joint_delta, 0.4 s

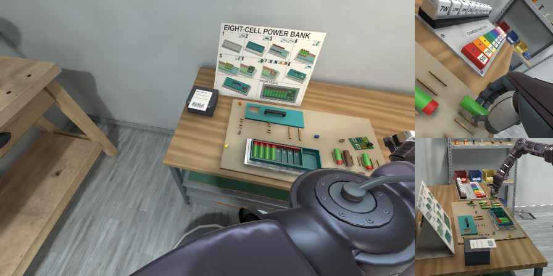R joints 66 114 -129 86 56 -44 132, 1 -664 47, 0 0 -100, -63 -78 0, 13, tips 12 25 104, 20 51 105, 5 52 105, -8 34 50, -18 33 45. Torso joints 705. Base. Camera 112 -37 613, 49 -25 -84, -46 -89 0

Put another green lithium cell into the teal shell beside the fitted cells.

R447606597684301515440487t502518494i499491497m500491496r499501497l500501498 B500500500
